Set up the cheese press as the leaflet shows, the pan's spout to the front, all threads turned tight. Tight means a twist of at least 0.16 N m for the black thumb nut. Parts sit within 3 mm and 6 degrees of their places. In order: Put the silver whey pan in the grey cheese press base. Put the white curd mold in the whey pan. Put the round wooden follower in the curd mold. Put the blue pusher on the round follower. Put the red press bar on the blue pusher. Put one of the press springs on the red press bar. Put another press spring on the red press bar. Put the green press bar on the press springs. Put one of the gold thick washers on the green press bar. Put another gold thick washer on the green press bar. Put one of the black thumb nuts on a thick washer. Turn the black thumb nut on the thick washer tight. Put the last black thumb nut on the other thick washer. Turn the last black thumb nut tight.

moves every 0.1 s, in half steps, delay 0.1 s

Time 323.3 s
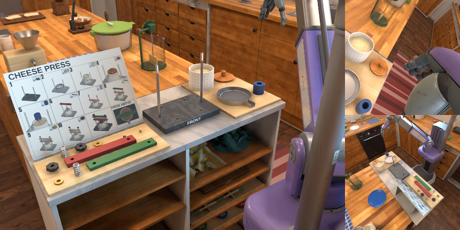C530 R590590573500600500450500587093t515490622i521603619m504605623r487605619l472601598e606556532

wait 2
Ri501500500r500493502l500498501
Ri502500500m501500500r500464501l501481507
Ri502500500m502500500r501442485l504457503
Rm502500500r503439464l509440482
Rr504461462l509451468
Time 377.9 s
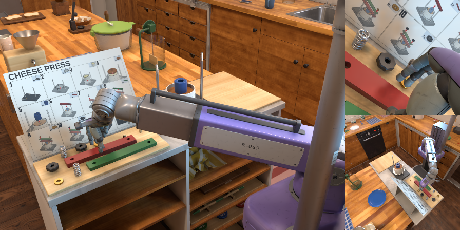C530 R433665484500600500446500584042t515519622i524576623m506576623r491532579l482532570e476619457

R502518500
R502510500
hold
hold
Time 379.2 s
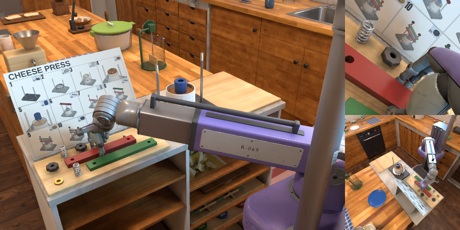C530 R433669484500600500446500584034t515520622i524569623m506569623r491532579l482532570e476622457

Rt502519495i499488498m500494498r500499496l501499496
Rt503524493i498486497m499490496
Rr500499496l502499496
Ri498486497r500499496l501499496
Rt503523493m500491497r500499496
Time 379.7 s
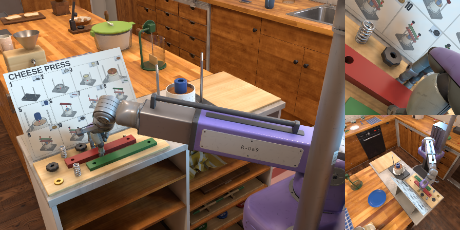C530 R433670484500600500446500584031t514522622i524567623m506568622r491530575l483531566e476623457

Rr500499496l501499496
Rr500499496l501500496
R502486502
R502464500r500499496l500500498
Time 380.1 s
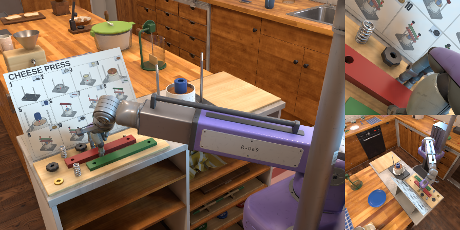C530 R433669484500600500446500584031t515522622i524567623m506568622r492529571l484530561e476623457

R506436503i498485497r500499496l500500498
R511412507
R524400520r500500496
R541398532
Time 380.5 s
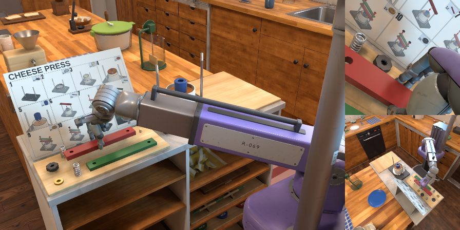C530 R434659484500600500446500584031t514522622i524566623m506568622r492528567l484530557e477614457

R556404543
R567414546500498500500
R575422549
R581428550
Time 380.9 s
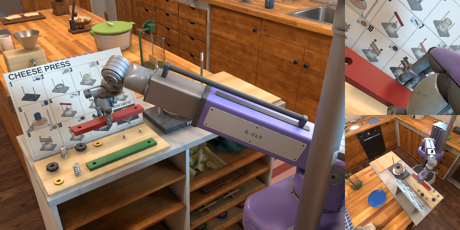C530 R443641491500600500446500584031t514521622i524566623m506568622r492528565l483531557e485599463

R583432552
R585438552500500498500
R589440552
R592442553
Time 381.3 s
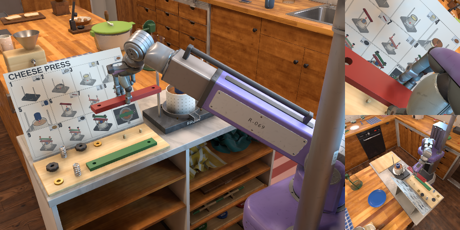C530 R459628501500600500445500584031t514521622i524566623m506568622r492528565l483531557e499588471

R592444555500500500500
R592448557
R590450560
R587452564
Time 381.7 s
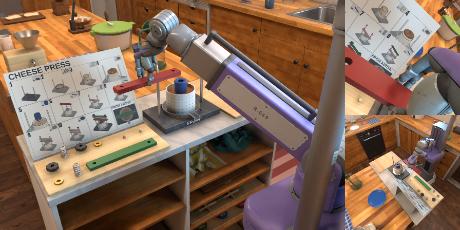C530 R476617512499600500445500584031t514521622i524566623m506568622r492528565l483531557e514580480

R583456572
R578460579
R571466588500498498500
R559472595
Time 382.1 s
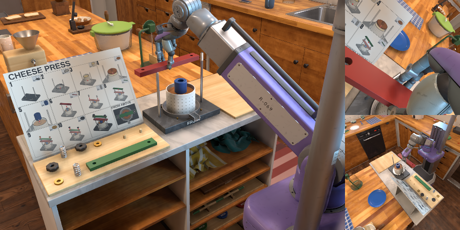C530 R492609525500600499445500584031t514521622i524566623m506568622r492528565l483531557e527573491

R541486594
R524500584
R512514559t505523493r500501497
R505524530
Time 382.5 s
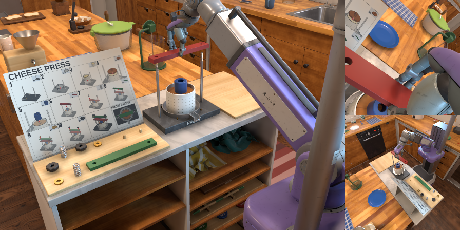C530 R501606543500600499444501583031t514521622i524566623m506568622r492528565l483531557e533570506

R503524510
R502514500
hold
hold
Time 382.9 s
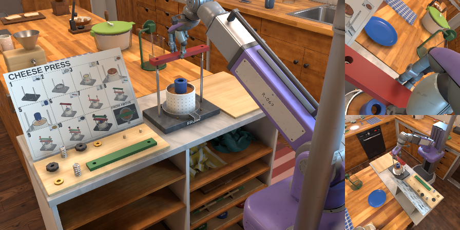C530 R501610547500600499444501583031t515521622i524566623m506567622r492529564l483531557e533573510

hold
R502498500
R502502502502502502500
R500506504502504502500
R502508502
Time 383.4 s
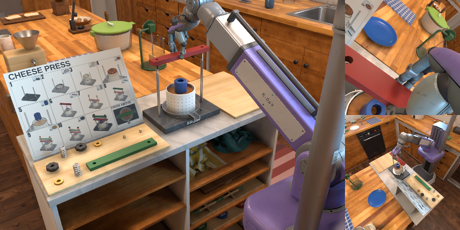C530 R501611547500600500445500584031t515521622i524566623m506567622r492529564l483531557e533574509

R502508502500502500500
R502508500t503524493m500493498
R502508500
hold
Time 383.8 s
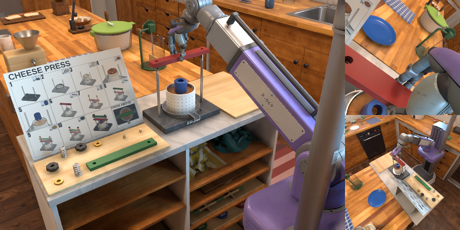C530 R501613547500600500446500584031t515521622i524566623m507567622r492529564l483531557e533576509

hold
hold
R502514500
R502532500
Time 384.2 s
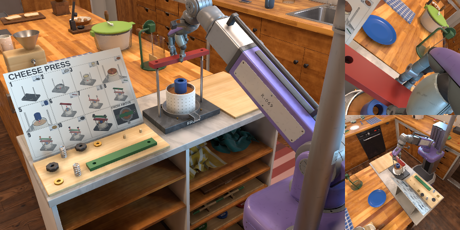C530 R501613547500600500446500584031t515521622i524566623m507567622r492529564l483531557e533576509

R502546500
R504548500
R504550500
R504550500
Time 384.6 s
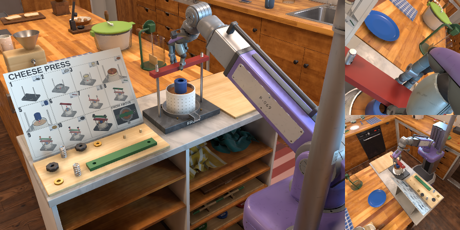C530 R501622547500600500446500584031t515521622i524566623m507567622r492529564l483531557e533583509

R502548500
R502542500
R502534500
R502522500
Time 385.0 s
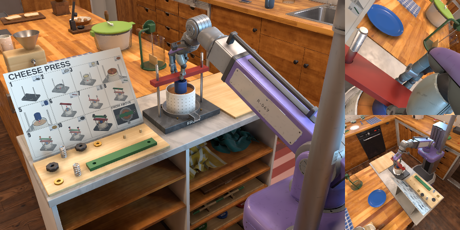C530 R501632547500600500446500584031t515521622i524566623m507567622r492529564l483531557e534591508

R502510500
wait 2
R502500500t502518496i498490498m499494498r500500499
Rt501506499i499496499m500498499l500501500
Rt500499500i500501500m500501500r499500500l500500499
Rr499500500l500499500
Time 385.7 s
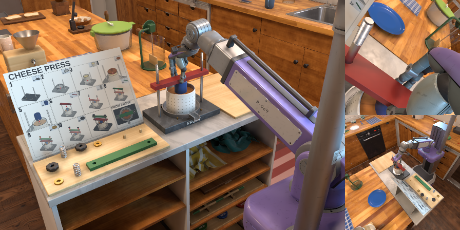C530 R501634547500600500446500584032t515520622i524566623m507568622r492529564l483531556e534594508

Ri500501500m500501500r500500499l500500501
Rt501500500i500501500m500501500r501500500
Rt500498500i500503500m500503500
Rt500494499i500508499m500507500r500500503l500500502
Ri500512499m500508500r499500503l500500508
Rt500497500i500508499r499501509l500500506
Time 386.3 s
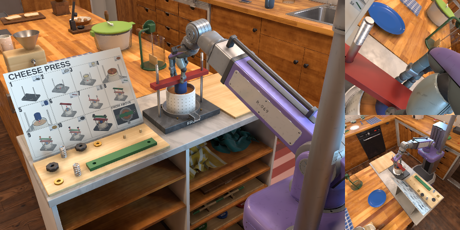C530 R501634547500600500446500584040t515517622i524571624m507572623r493529565l483531557e534594508

Rt500501500i500503499r499501504l500500505
Rt500503500r499502506l501500505
Rt500503500r499502505l500500505
Rr500501503
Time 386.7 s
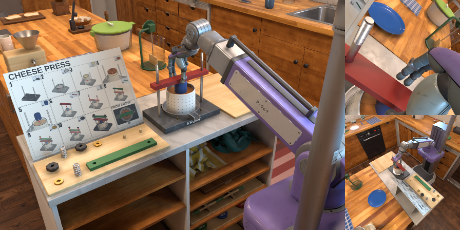C530 R501634547500600500446500584048t515515622i524579623m507578623r492530573l482530564e534594508

R504494500r500501503
R504474500l500501502
R500448498i499498500m499499500l500502503
R487422491t500504500i499495500m499496500
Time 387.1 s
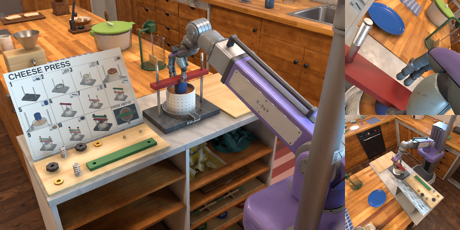C530 R501633547500600500446500584046t515517622i524579623m507578623r491531577l482531568e534593508

R472406481i500495500
R452406464i500495500m500496500
R437418452t500503500m500497500
R422446441500498500500t500499500i500499500m501500500
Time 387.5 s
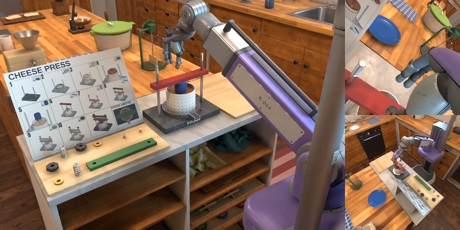C530 R496616544500600501446499584038t515520622i524573623m506574623r491532578l482532570e529579506

R411468434t500506499i500497500m500497500r500499498l501500500
R407494431498498500500t500501500i500499500m500499500r500500499l500500501
R407508431498498500500t500502500i500499500
R407520433i500501500
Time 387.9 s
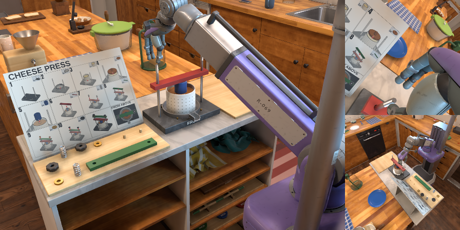C530 R479609531500600501446500584032t515524621i524570623m506571623r491531578l482532570e514572497

R407524433500498502500
R407528435500498502500
R409532433
R409536435
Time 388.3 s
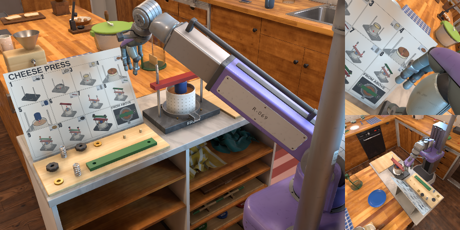C530 R460614518500600501445500583033t515523622i524571623m506571623r491532578l482532570e498576487

R411538434500498502500
R411540436
R411542436
R412548438498498500500
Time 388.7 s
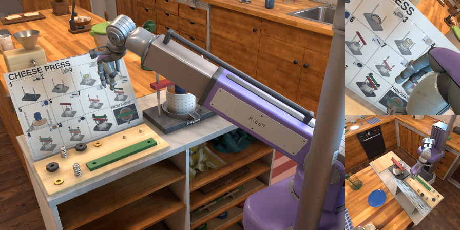C530 R442621506500600501444499583033t515523622i524571623m506571623r491532578l482532570e483582476

R414550438
R418554440
R420558440500498502500
R420564442
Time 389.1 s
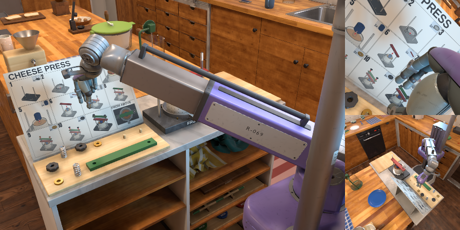C530 R425631494501600500443500582033t515523622i524571623m506571623r491532578l482532570e467590467

R426570447500498502500
R435578456
R450582463498498500500
R470570477
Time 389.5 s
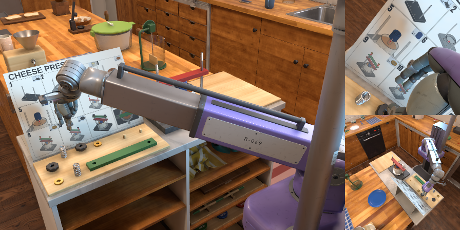C530 R410645483500600500442500582033t515523622i524571623m506571623r491532578l482532570e453601458

R487552489
R498528496
hold
hold
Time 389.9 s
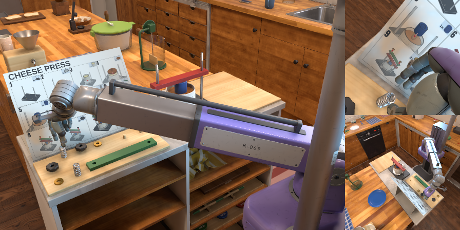C530 R406657480500600500442500581033t515523622i524571623m506571623r491532578l482532570e449611456

hold
R502518502
R502538502
R502542500
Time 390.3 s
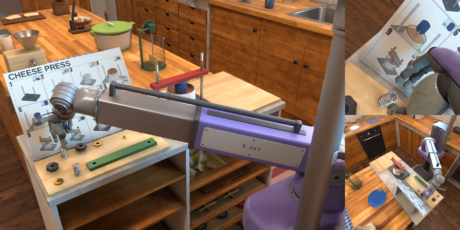C530 R406659480500600500442501581033t515523622i524571623m506571623r491532578l482532570e449612456

R502530500
hold
R502504500
R502498500
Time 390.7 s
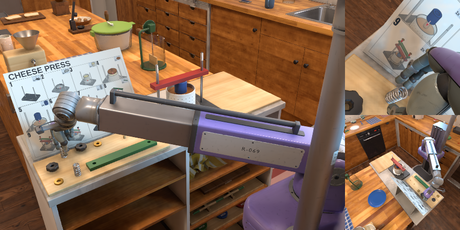C530 R406665480500600500442501581033t515523622i524571623m506571623r491532578l482532570e450618456

Rt500503500i500497500m500497500
Rt500505500i500495500m500496500
Ri500495500m500496500
Rt500504500i500495500m500496500
Rt500504500i500495499m500496500
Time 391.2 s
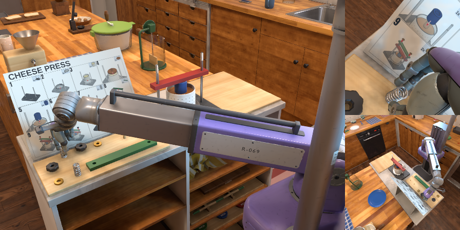C530 R406665480500600500442500581024t515528622i524567623m506567623r491532578l482532570e450618456

Ri500495499m500496500
Rt500504500i500496499m500496500
Rt500504500i500499500m500496500
Rt500499500i500504501m500496500
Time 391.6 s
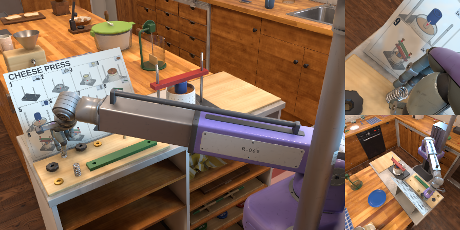C530 R406665480500600500442500581016t515531622i524562622m506563623r491532578l482532570e450618456

Rt500502500i500503501m500499500
Rt500507498i499500500m500498499r500499498l501500499
Rm500499499r500499496l502499496
Ri500497499m500497499
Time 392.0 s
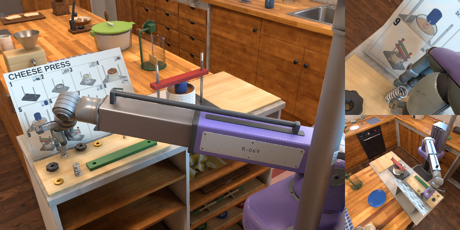C530 R406665480500600500442500581015t515533622i523564623m506562623r491531578l482532570e450618456

Ri500497499m500495498r500499496l502499496
Rt500506498i500496499r500499496l501500497
Rt500508498m500495498r500499496l501500496
Rr500499496l501500496
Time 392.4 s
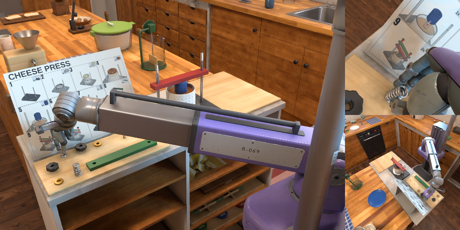C530 R406665480500600500442500581014t515533622i524563622m506561623r492530573l483531564e450618456

R502494500r500499496l501500496
R502472500r500499496
R504446502r500499496l500500498
R515418509r500499496l500500498
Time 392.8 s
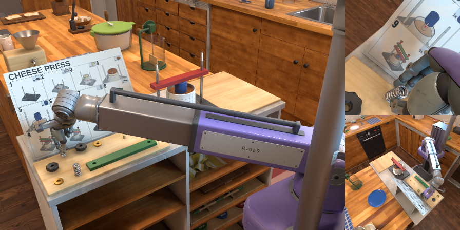C530 R405662480500600500442500581014t515533622i524563622m506561623r492529569l483531560e449617456

R528404517502502500500
R545398530502504500500
R560402540500506500500t501509497i499496500m499494498r500500497
R575410549500506500500t501510496l501500499
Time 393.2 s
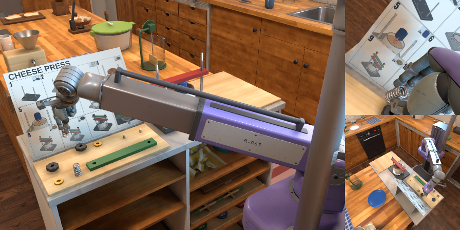C530 R411644484500600500443500582014t515533622i524563622m506561623r492528566l483531558e453602458

R582418554500506500500t501511496i499495499m500493497
R586426558500506500500r500501498
R588432560500506500500r500501498
R590436561500506500500t500511496
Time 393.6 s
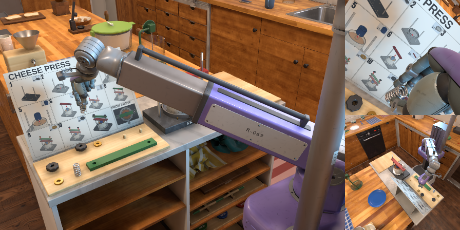C530 R427629495500600500447500585013t516534622i523563623m507561623r492529565l483531556e466589466

R595438563500506500500
R597442563
R597446563502504498500
R597450565502504498500
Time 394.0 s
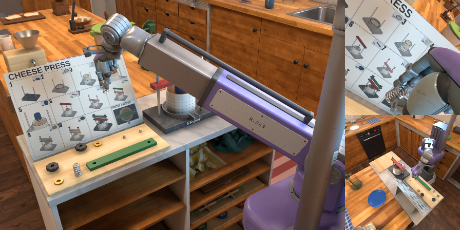C530 R445618507499600500449500586013t516534622i523563623m507561622r492529564l483531556e482579475

R597452567500506500500
R597454567500506500500
R599458567
R601460566502504498500
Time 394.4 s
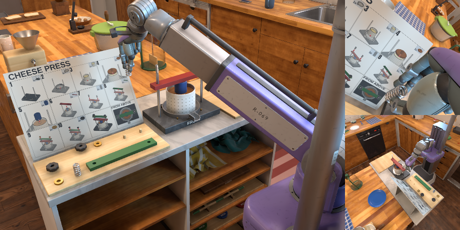C530 R463609519499600500452500588013t516534622i523563623m507561622r492529564l483531556e497572485

R603464568500504500500
R603468568500504500500
R603470568500504500500
R603474568502504498500
